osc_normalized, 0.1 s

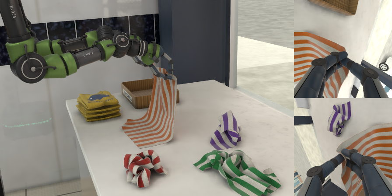R 649 -129 275, 60 1 -80, -80 6 -60, 0, tips 0 -5 146, 12 5 148, -12 4 147. L 645 133 275, 60 1 -80, 80 8 60, 0, tips 0 2 144, 12 1 146, -12 -4 148. Base. Camera 143 -1486 644, 28 91 -30, 95 -30 -5

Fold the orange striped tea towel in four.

[0.038, -0.002, -0.069, -0.012, 0.046, 0.000, 1.00, 0.000, 0.000, 0.000, 0.000, 0.000, 0.000, 0.000, 0.000, 0.000, 0.037, -0.002, -0.064, -0.002, 0.037, -0.003, 1.00, 0.000, 0.000, 0.000, 0.000, 0.000, 0.000, 0.000, 0.000, 0.000, 0.000, 0.000, 0.000]
